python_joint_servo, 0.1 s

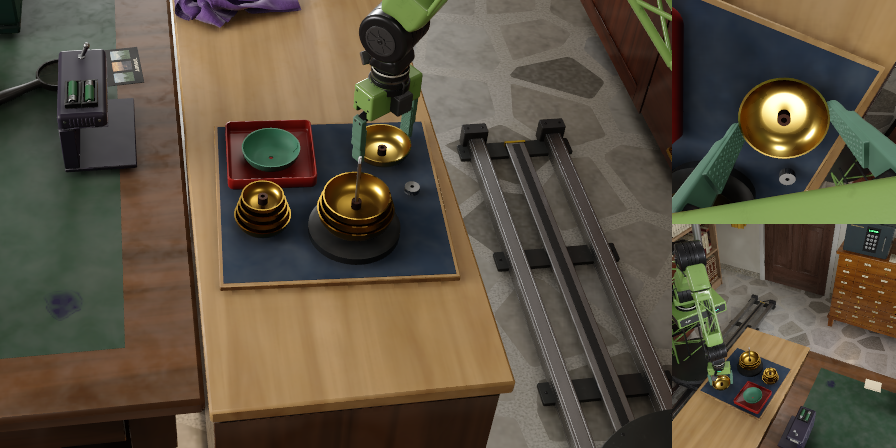R joints 11 40 116 0 25 -160, 756 -139 41, 0 0 -100, -51 -86 0, 99. Torso joints 581. Camera 399 1276 1332, 20 -67 -72, -94 -34 5
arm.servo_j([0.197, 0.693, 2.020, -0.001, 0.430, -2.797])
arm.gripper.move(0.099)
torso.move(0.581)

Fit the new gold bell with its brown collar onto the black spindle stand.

arm.servo_j([0.197, 0.677, 2.015, -0.001, 0.450, -2.797])
arm.gripper.move(0.093)
